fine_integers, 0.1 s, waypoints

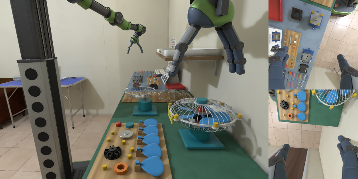R 529 -684 356, 0 0 -100, 100 0 0, 126, tips 0 -75 146, 12 74 147, -12 74 147. L 530 680 357, 0 0 -100, -100 0 0, 126, tips 0 75 145, 12 -74 147, -12 -74 147. Base. Camera 335 -1019 407, 10 96 -25, 99 -11 -3
52926,-68363,35617,-22194,-22182,2,12610,0,-7484,14559,1151,7361,14675,-1151,7362,14675,52951,68003,35724,22207,-22196,-42,12610,0,7519,14543,1152,-7410,14652,-1152,-7410,14652,0,0,0

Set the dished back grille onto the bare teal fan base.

53532,-67424,35117,-22208,-22202,8,12610,0,-6984,14559,1152,6862,14675,-1151,6862,14675,53149,67981,35324,22209,-22196,-12,12610,0,7019,14543,1151,-6910,14652,-1152,-6910,14652,-9,48,3
